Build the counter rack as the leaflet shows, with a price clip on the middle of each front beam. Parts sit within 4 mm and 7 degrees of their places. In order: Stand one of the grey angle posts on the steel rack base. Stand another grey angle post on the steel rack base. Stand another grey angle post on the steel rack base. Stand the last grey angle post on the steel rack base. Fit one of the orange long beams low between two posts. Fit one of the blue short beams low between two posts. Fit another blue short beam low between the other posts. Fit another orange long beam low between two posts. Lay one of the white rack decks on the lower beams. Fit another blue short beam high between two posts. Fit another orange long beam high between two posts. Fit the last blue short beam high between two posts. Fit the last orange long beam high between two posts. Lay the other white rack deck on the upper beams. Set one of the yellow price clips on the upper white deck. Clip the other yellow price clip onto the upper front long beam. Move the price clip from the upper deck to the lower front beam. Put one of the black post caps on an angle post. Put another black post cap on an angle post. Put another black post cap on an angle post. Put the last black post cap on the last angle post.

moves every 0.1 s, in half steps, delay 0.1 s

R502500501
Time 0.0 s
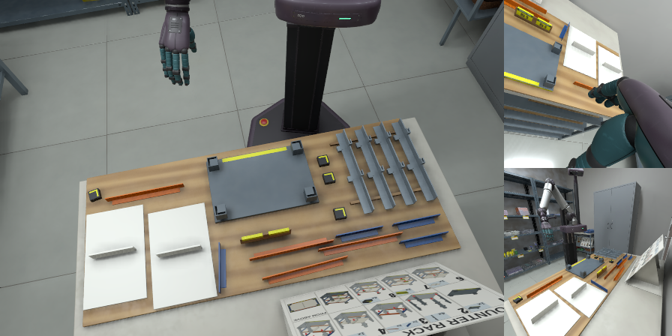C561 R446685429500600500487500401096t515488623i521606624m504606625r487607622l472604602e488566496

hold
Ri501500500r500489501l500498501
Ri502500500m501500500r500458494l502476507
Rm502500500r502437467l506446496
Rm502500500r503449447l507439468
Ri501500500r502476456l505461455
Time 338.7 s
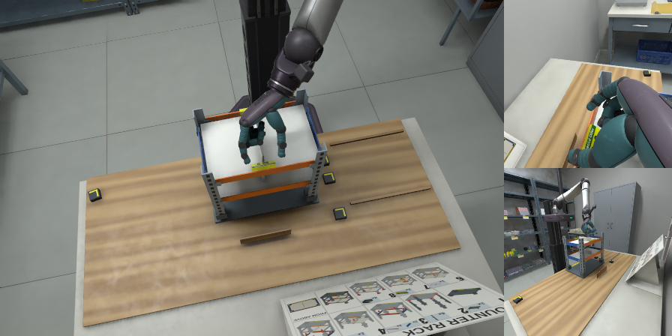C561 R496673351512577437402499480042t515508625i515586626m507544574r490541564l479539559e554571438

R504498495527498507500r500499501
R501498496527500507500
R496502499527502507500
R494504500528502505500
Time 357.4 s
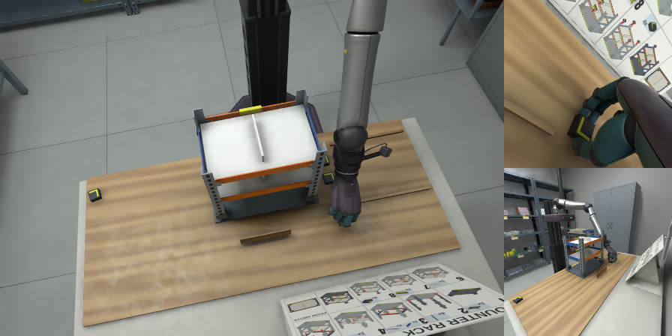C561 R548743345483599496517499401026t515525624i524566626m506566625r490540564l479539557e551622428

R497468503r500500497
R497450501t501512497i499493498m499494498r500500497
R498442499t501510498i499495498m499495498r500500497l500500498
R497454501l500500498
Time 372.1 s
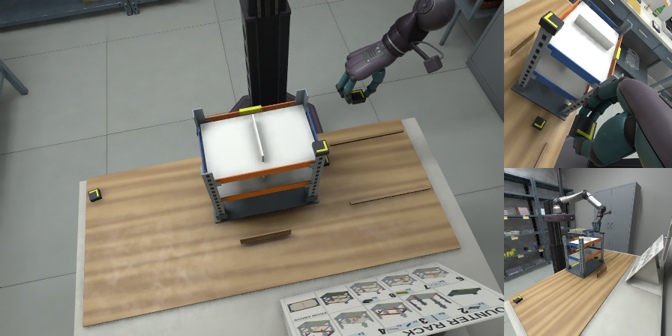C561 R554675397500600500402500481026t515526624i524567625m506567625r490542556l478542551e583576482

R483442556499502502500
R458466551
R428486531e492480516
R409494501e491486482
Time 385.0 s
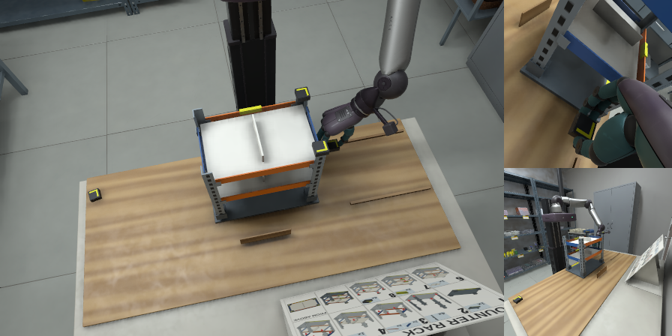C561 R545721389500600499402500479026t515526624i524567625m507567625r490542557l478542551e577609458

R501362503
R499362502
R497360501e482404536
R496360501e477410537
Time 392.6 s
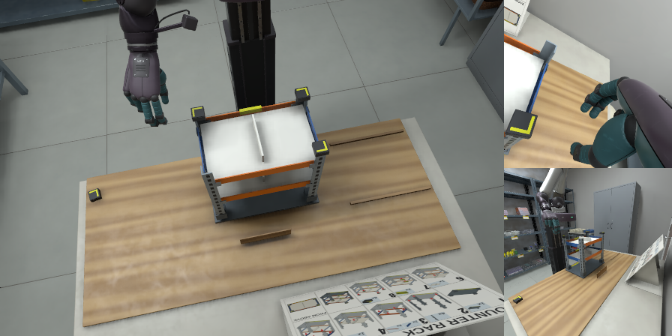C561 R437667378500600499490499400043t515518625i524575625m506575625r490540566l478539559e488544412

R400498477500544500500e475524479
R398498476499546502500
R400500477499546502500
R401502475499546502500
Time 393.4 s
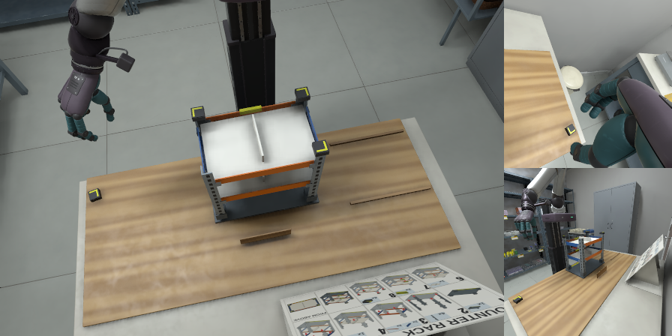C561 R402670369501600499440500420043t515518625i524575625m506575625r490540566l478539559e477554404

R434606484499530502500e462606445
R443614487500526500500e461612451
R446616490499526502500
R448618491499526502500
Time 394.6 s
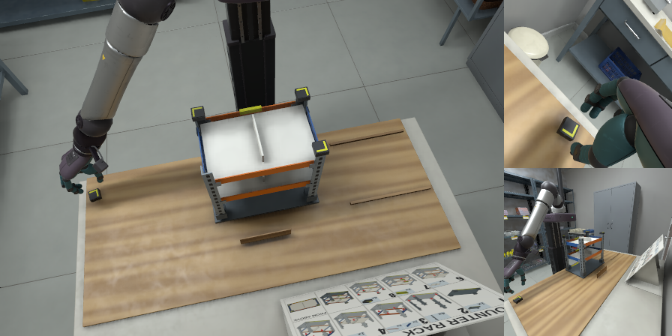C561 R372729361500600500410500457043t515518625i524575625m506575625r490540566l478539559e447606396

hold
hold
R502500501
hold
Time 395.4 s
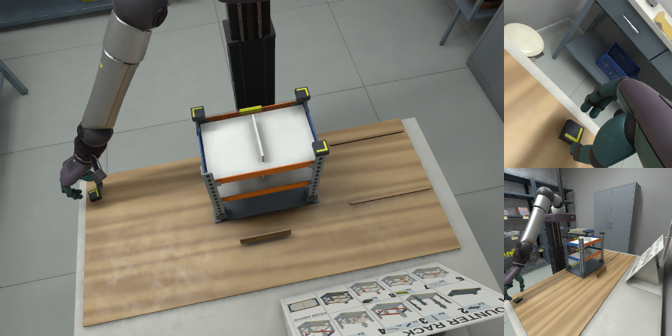C561 R369737361500600500408500460043t515518625i524575625m506575625r490540566l478539559e440615400

R499548502500502500500
R501532503
hold
hold
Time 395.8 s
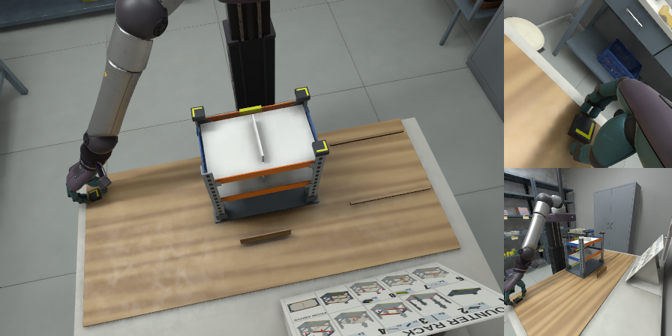C561 R369743361500600500408500461043t515518625i524575625m506575625r490540566l478539559e439621402

hold
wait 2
Rt500506500i500496500m500495500
hold
Ri500496500m500495500
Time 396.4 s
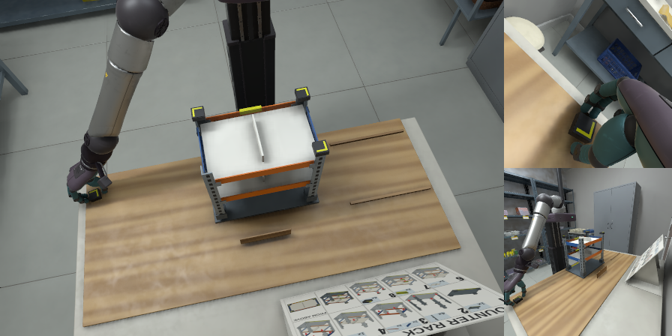C561 R369743361500600500408500461036t515521625i524573625m506572625r490540566l478539559e439621402

Rt500505500i500496500m500495500
Rt500505499i500496500m500495500
Rt500506499i500496500m500495500
Rt500503500i500496500m500498500
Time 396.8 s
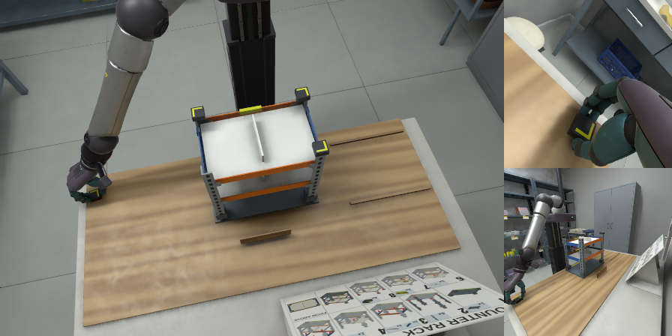C561 R369743361500600500408500461029t515524625i524569625m506567625r490540566l478539559e439621402

Ri499500500
Rt500508498i499498499m500497498r500500499l501500499
Rt501514497i499496499m500494498r500500497l501500497
R502488501t501515496i499494499m500493498
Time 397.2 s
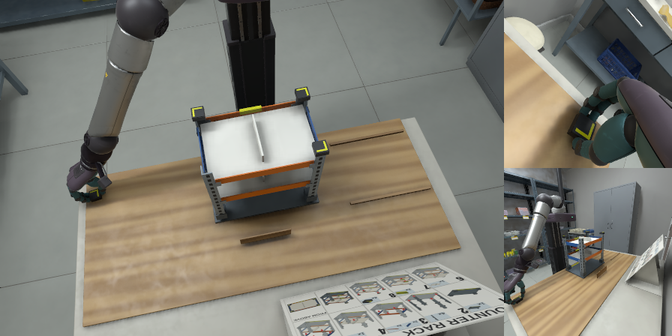C561 R369743361500600500408500461027t515525624i524568625m506567625r490540565l479539558e439622402

R502468501i499493499m500492498r500500497
R502450501t501514496m499491497r500500497l500500498
R501444503l500500498
R501452503r500500497l500501498
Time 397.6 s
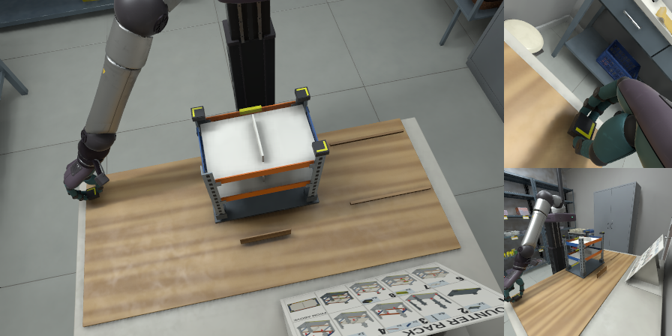C561 R369738360500600500408500461026t515526624i523568625m506566626r490540561l479540556e440618401

hold
R503488503m500492497r500501497l500501498
hold
hold
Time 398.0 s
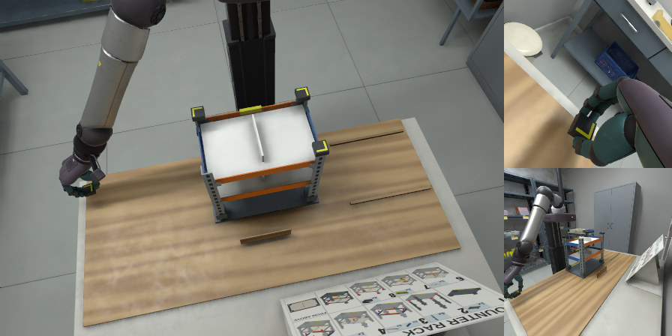C561 R369733361500600500408500461026t515526624i523568625m506566625r490541558l478541553e440612400

Rr500501498l500501498
hold
hold
Rt500514496i500493498r499501499
R503498503
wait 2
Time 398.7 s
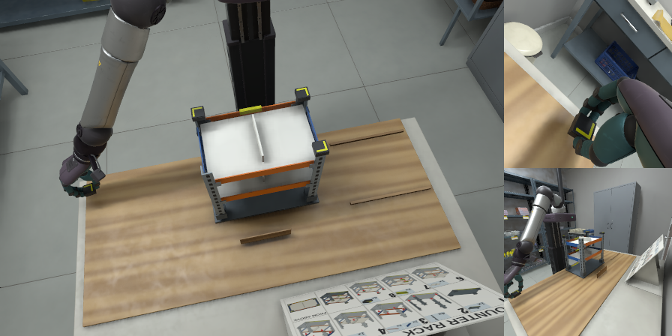C561 R369733361500600500408500461026t515525624i524567625m506566625r490542556l478542551e441612400

hold
R516470501500486500500
R530438498500472500500
R544408494500462500500e585438453
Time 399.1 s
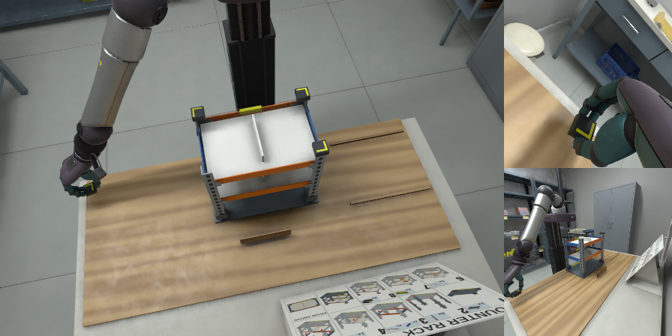C561 R371729360500600500411500454026t514525624i524567625m506566625r490542556l478542551e445608397

R551396494500458500500e581434460
R554394495500454500500
R554392497500454500500
R552392496500452500500
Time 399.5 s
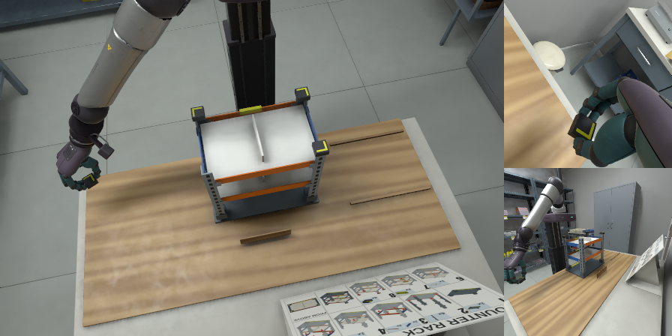C561 R380711359499600500426499433026t514525624i524567625m506566625r490542556l478542551e458596392

R554392495500452500500
R555392493498452499500e530414512
R555392493499454497500
R555392493501452498500t502515497i499494499r500501500
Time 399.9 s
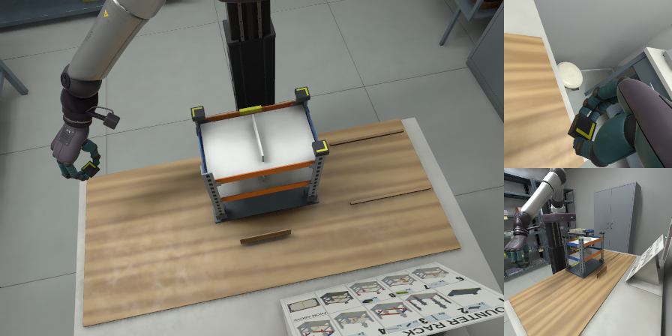C561 R389693357499600499448499415026t514525624i524567625m506566625r490542556l478542551e464581393

R553394494501452498500
R553400494500452500500
R553408494500452500500
R555420493500452500500
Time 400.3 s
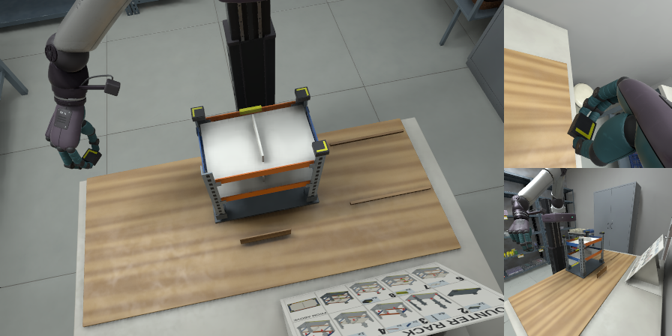C561 R397677356499600499471499404026t515526624i524567625m506566625r490543556l478542551e467570397

R553436492501452498500
R553454492501452498500
R553470494500454500500
R553484494500454500500
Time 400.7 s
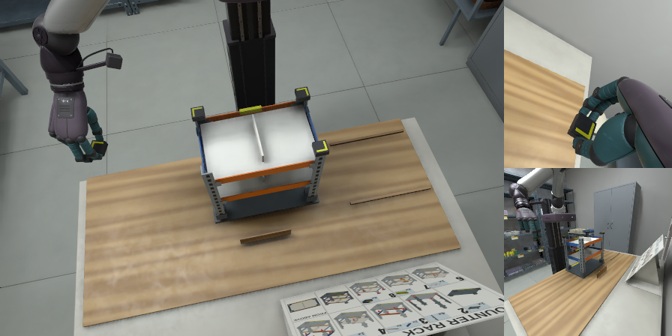C561 R407667354500600499500499400026t515526624i524567625m506566625r490543556l478542551e470562400

R553494492498454499500
R553498492499452497500
R553498492499452497500
R553498494500452500500
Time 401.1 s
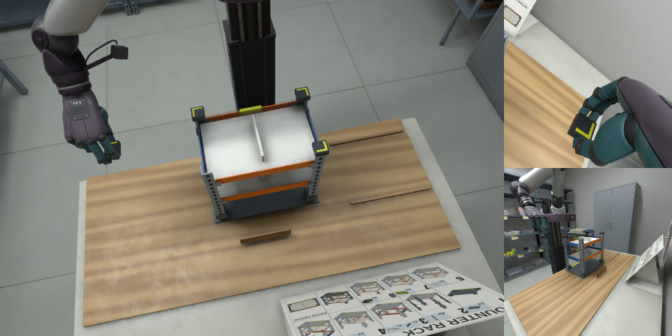C561 R416666353500600499528499404026t515526624i524567625m506566625r490543556l478542551e471561401

R553498494500454500500
R554498495500454500500
R554498495501454498500
R553498492499454497500
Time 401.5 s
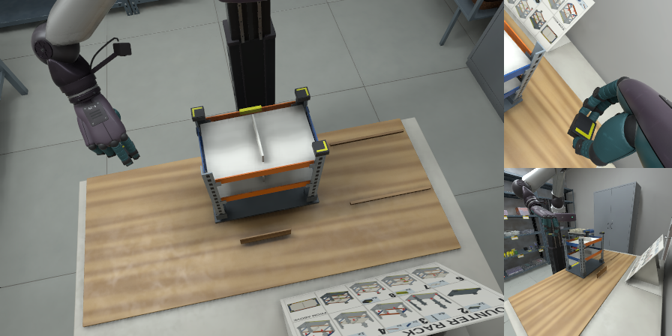C561 R425665351500600499554499416026t515526624i524567625m506566625r490543556l478542551e472561400

R553500494498454499500
R553500494498452499500
R554498495500452500500
R553498492500452500500
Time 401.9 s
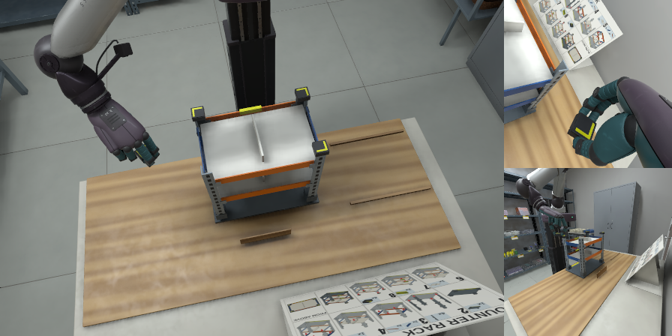C561 R434666350501600498575498434026t515526624i524567625m506566625r490543556l478542551e473563399

R553498492500454500500
R553498492501454498500
R553498494501454498500
R553498494501454498500
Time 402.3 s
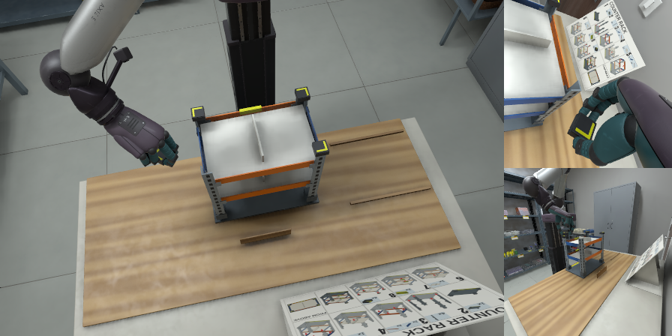C561 R444665348502600499591498458026t515526624i524567625m506566625r490543556l478542551e476564397

R553498494500454500500
R555498493500454500500
R553500494498452499500
R553500494501452498500
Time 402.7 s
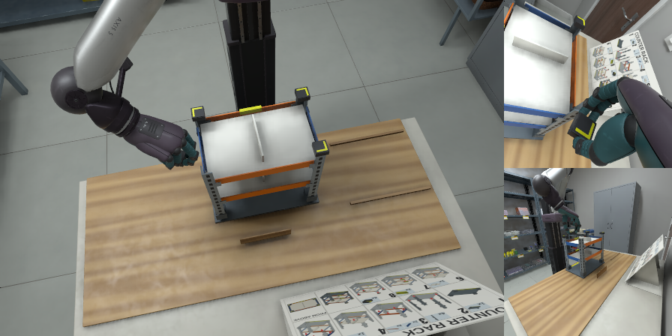C561 R453665347502600499599498485026t515526624i524567625m506566625r490543556l478542551e479567396

R551500494501454498500
R551498494500456500500
R546504494500460500500
R535522497500470500500
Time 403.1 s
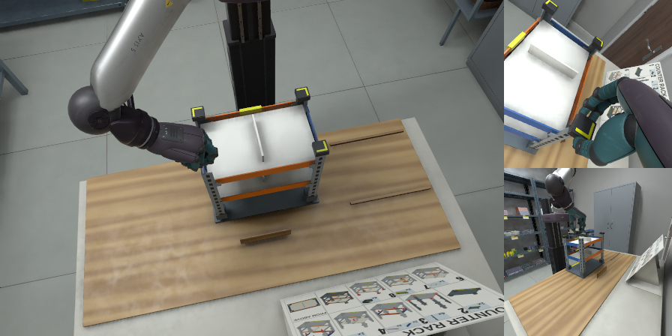C561 R462666345502600500599498513026t515526624i524567625m506566625r490543556l478542551e483569394

R522540499500482500500
R508536501
hold
hold
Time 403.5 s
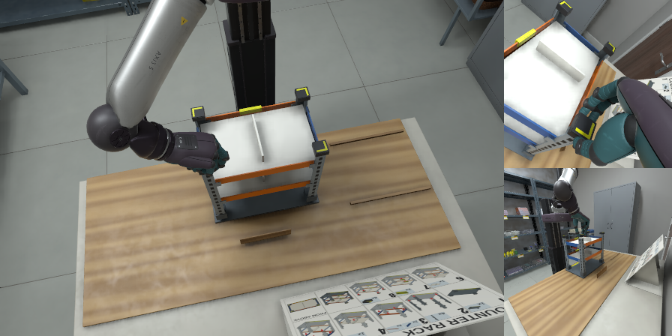C561 R465671344502600500597498524026t515526624i524567625m506566625r490543556l478542551e485574391

hold
R501502504
R499506504
R499512504
R499516504
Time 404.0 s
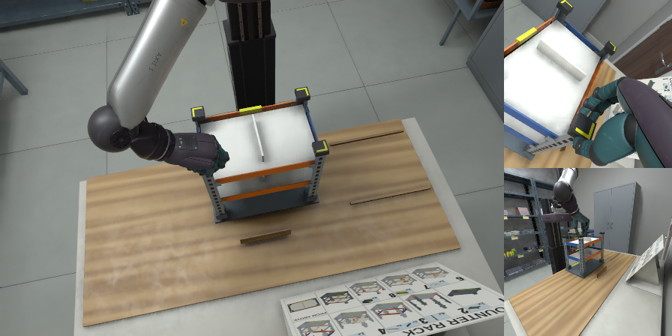C561 R465672345502600500597498524026t515526624i524567625m506566625r490543556l478542551e485575391

hold
hold
hold
hold
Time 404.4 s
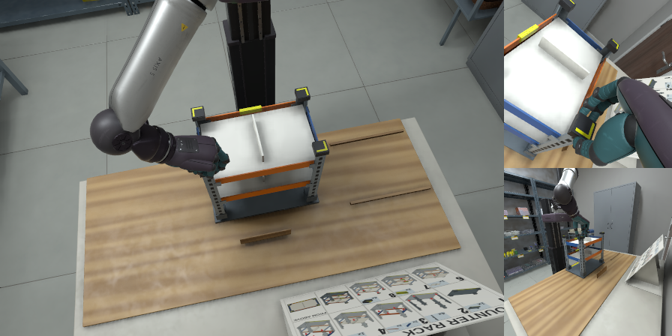C561 R465674345502600500597498524026t515526624i524567625m506566625r490543556l478542551e485576391

R501508503
R501516503
hold
R499506502
R499502502
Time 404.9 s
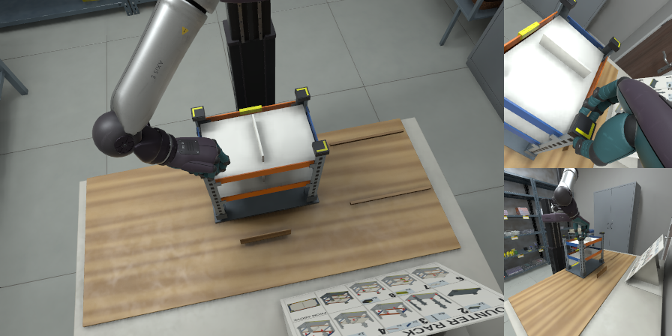C561 R465676345502600500597498524026t515526624i524567625m506566625r490543556l478542551e485577390

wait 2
Rt500507499i500497499m500496499
Rt499500500i500499500m500499500
Rt500498500i500502500m500502500
Rt500496500i500505500m500504500
Rt500490500i500511500m500512500r500499502l500499501
Rt500487500i500514500m500515500r500500504l500500503
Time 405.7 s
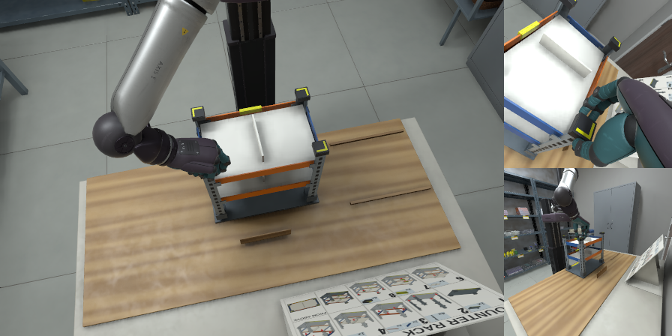C561 R465676345502600500597498524031t515523625i524569625m506568626r490543556l478542551e485577390

Rt500490500i500510500r500499505l500499503
Rt500496500m500505500r500497505l501498506
Rr500497504
Rr500498503l500500503
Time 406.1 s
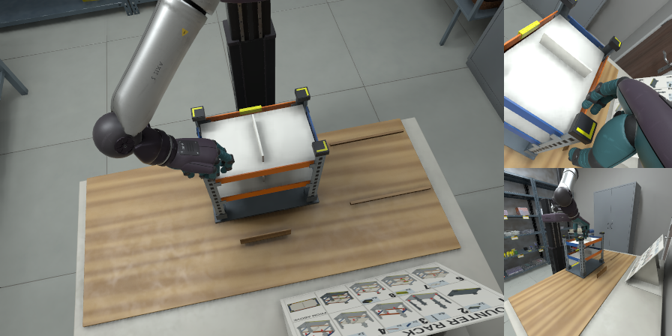C561 R465676345502600500597498524056t515511625i524582626m506583626r490541562l478540556e485577390

R501480504r500500502l500500502
R500450506r500500502
R504428527
R511428563r500501502
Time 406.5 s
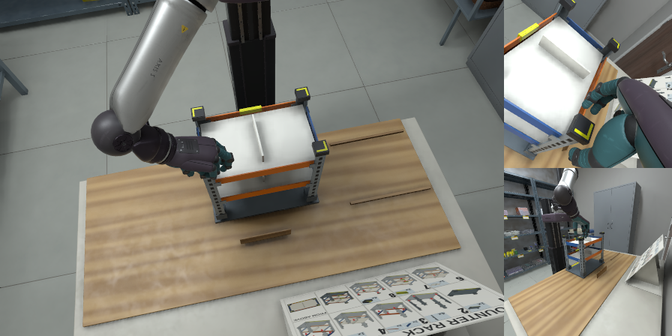C561 R465672345502600500597498524056t515512625i524582625m506582626r490540565l478539559e486572392

R516442596l501500501
R518454618
R519460625
R518462628
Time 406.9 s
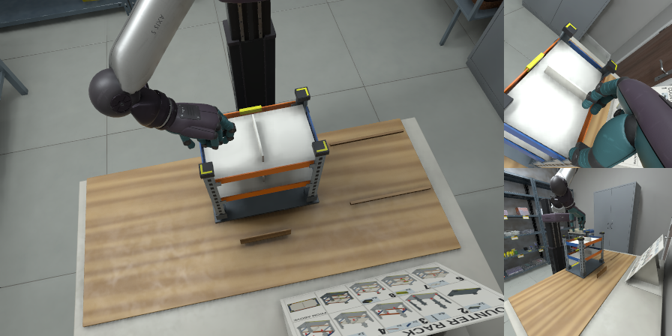C561 R468663358502600500597498524056t515512625i524582625m506582626r490540566l479539560e491561398

R520462629
R518464628
R520464629
R518464628
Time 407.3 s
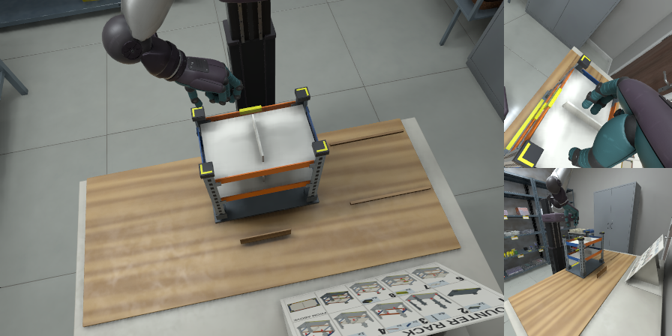C561 R471656380502600499597498524056t515512625i524582625m506582626r490541567l479539560e496547409

R519466620
R515470606
R511478580
hold
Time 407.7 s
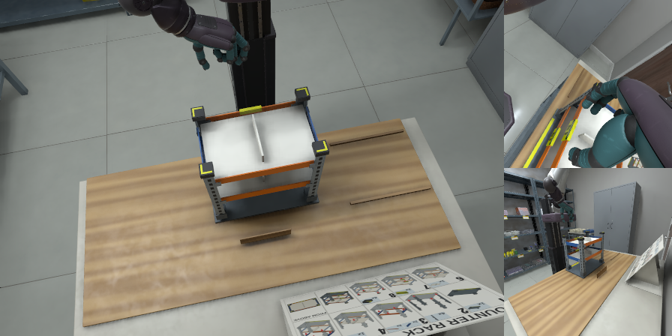C561 R474650401502600499597498524056t515512625i524582625m506582626r490541567l479539560e498536422

R503494518
R499498504500498500500
hold
hold
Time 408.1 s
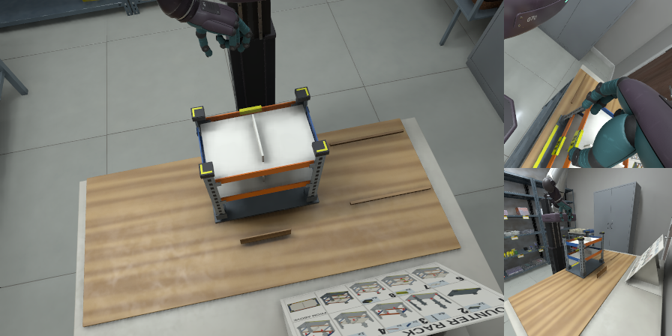C561 R475649406502600500597498524056t515512625i524582625m506582626r490541567l479539560e498533426

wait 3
R497500503
hold
hold
R497500501
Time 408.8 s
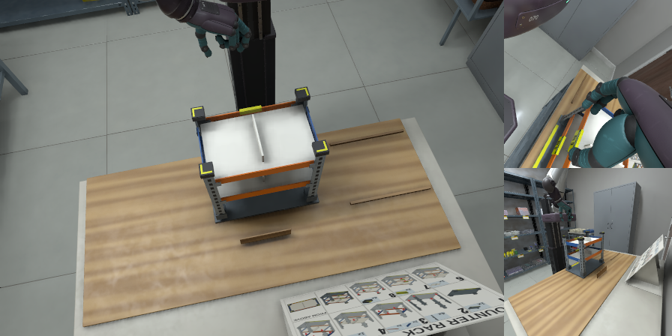C561 R475649406502600500597498524056t515512625i524582625m506582626r490541567l479539560e498534426

hold
hold
hold
hold
hold
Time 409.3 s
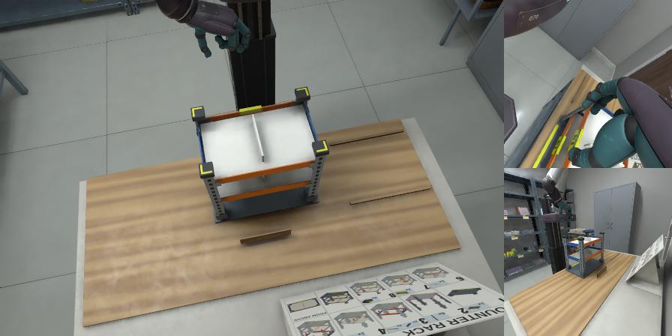C561 R475649406502600500597498524056t515512625i524582625m506582626r490541567l479539560e498534426

hold
hold
hold
hold
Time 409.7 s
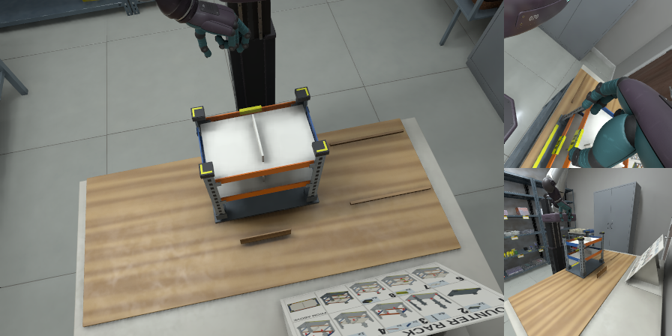C561 R475649406502600500597498524056t515512625i524582625m506582626r490541567l479539560e498534426

done
